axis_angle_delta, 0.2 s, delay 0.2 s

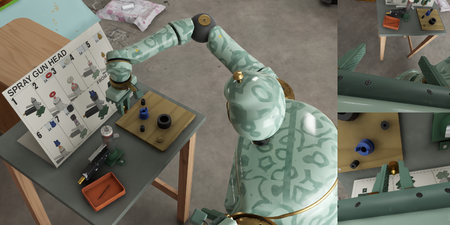R 602 -207 82, 0 0 -100, 28 96 1, 21. L 276 272 317, 61 -45 -65, -59 -80 -1, 110. Base. Camera 213 651 1125, 17 -64 -75, -96 -27 1

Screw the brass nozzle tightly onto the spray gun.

right position: 0.1 3.8 7.7; rotation: -0.01 0.05 1.00 7.3; gripper: 1.1
left position: 0.0 0.0 0.0
base: 0.0 0.0 0.0
